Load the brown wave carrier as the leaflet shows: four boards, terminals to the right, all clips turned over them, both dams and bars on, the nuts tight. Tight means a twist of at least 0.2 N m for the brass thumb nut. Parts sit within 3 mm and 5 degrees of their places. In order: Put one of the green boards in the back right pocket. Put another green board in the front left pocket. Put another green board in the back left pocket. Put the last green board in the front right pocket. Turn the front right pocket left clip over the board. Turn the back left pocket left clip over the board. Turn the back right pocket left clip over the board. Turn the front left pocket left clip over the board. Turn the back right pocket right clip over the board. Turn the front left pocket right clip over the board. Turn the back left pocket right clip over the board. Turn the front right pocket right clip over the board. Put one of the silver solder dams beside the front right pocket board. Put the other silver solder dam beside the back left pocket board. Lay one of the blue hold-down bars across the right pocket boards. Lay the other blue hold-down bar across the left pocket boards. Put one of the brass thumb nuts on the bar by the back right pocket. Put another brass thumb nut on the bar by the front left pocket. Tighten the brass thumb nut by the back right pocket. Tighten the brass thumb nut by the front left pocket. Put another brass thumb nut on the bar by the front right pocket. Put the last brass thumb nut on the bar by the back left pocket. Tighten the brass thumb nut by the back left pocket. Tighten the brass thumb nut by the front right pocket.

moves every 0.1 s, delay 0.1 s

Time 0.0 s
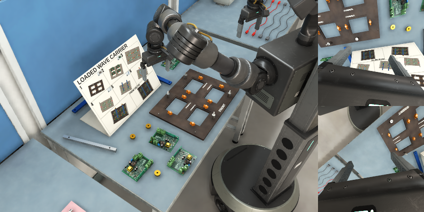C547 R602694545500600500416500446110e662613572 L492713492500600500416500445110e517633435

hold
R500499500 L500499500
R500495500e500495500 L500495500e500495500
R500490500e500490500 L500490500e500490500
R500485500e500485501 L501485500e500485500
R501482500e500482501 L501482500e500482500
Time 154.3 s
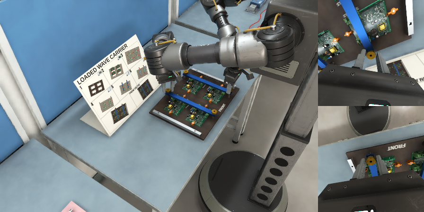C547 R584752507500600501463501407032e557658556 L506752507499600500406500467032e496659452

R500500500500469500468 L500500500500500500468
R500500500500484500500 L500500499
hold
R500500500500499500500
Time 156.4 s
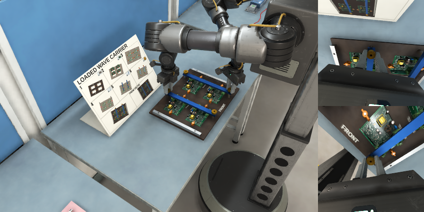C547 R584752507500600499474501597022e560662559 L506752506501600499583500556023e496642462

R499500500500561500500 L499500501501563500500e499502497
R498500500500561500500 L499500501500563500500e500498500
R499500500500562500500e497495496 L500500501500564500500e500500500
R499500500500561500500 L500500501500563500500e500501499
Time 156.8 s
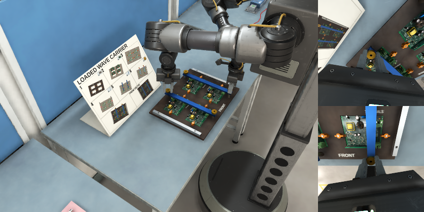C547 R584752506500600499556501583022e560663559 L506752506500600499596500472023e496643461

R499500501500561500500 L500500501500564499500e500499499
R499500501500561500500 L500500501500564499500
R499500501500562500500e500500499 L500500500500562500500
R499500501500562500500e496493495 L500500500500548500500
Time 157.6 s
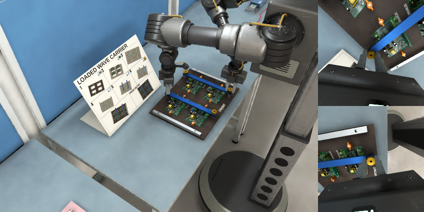C547 R584752506500600500574500433022e560663558 L506752507499600500499500400023e496638465

R500500501500532500510 L500500500500500500510
R500500501500517500500 L500500500500500500509
hold
hold
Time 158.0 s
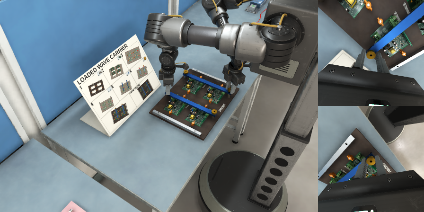C547 R583752507500600500542501409032e560664559 L506752507499600500499500400032e496638465

hold
hold
R500500499500475500500 L501500500500476500500
R500500499500450500500 L501500500500452500500
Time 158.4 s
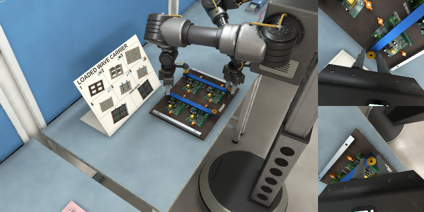C547 R583752507500600500551500414032e560664559 L506752507499600500509500400032e496639464

R500500500500437500500e495491496 L500500500500439500500
R500500500500437500500 L499500500500439500500
R500499500500436500500 L500500500500438500500
R501499500500436500500 L501500500500438500500
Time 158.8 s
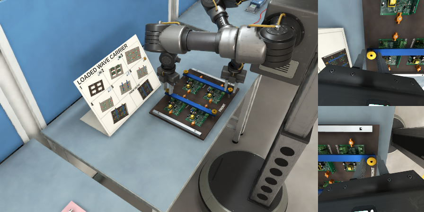C547 R583752506500600500599500485032e559661557 L506752507500600499581500442032e495646459

R500500500500436500500e496491496 L501500500500439500500
R500500500500436500500 L500500500500438500500
R500500500500436500500e501502502 L500500500500438500500
R501500500500437500500 L500501500500439500500
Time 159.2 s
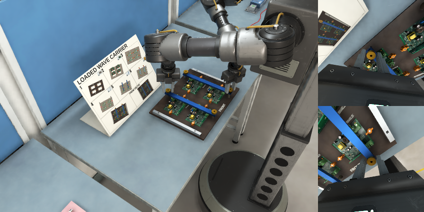C547 R583752506500600500574500567032e558659556 L506752507501600500597499523032e495652455

R501500500500436500500 L500500500499438500500
R500500500500436500500 L500499501500439500500
R500500500499437500500e502502503 L501500500500439500500e503511495
R500500500499436500500e503505505 L501500500500438500500e502504498
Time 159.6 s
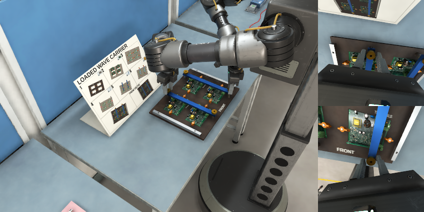C547 R584752506500600500494500600032e558659557 L506752507501600500546499589032e496658452

R500500500500436500500 L500500500499438500500
R500500500500437500500 L500500501499439500500e500500500
R500500500500437500500e499498499 L500500500500439500500e500500500
R500500500499437500500e503505504 L500499500500439501500e500497501
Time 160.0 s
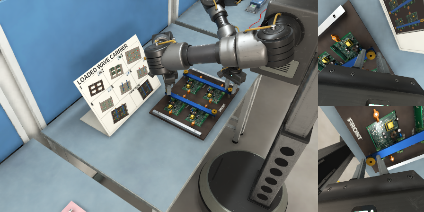C547 R583752506501600500419501558032e558658556 L506752507501600500462500592032e496659452

R500500500500437500500 L501501499500439500500e501504499
R500500500500436500500 L501500501500438500500e500501500
R500499500500437500500e498496497 L500500500500439500500e499499500
R500500500500436500500e503505504 L499499500500438500500e499499501
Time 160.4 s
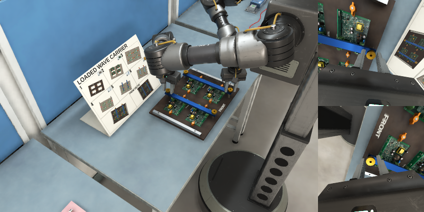C547 R583752506501600500403501474032e557658555 L506752507500600501405500532032e496659452

R500500500500436500500 L500500499500438500500e500499501
R501500501500439500500 L500500500500439500500e500500500
R500499500500451500500 L501500500500438500500e500498502
R500500500500467500500 L500500500500440499500
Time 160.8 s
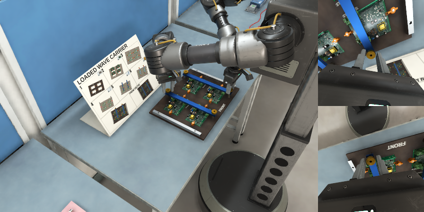C547 R584752507500600501453501412032e557658555 L506752507499600500414500449032e496659452

R500500500500484500500 L500500500500453500500
R500500500500495500468 L500500500500468500468
L500500500500484500500
hold
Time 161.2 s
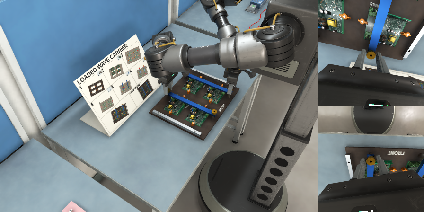C547 R584752507500600501466501406023e557657555 L506752507500600500449500414024e497661451

hold
hold
hold
R500500500500524500500 L501500500500524500500e498493503
R500500500500549500500 L501500500500548500500
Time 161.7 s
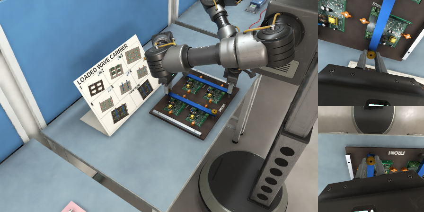C547 R584752507500600501456501410022e557658555 L506752507499600500441500419023e497661452

R500500500500563500500 L501500500500562500500e496484506
R500500499500563500500 L500500500500562500500
R500500499500564500500 L500500500500563500500
R500500499500564500500 L500500500500562500500e498485509
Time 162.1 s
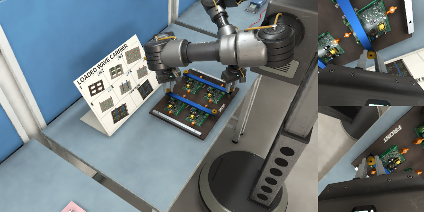C547 R584752507501600501403501476022e559661557 L506752507500600501400500492022e495655454

R500500499500564500500 L500500500500562500500
R500500499500563500500e499498501 L500500500500561500500
R499500499500564500500e498496499 L500500500500562500500
R499500499500563500500 L500500500500562500500
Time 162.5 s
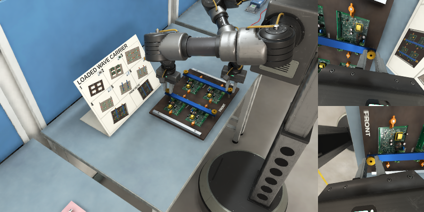C547 R584752507501600500420501560022e560662558 L506752507500600500429500571022e495648457

R499500499500564500500 L500500500500563500500e501482512
R499500499500564500500e501502501 L500500500500562500500e501487510
R499500499500564500500e496493496 L500500500500562500500e501492506
R499500500500563500500 L500500500500561500500e501499503
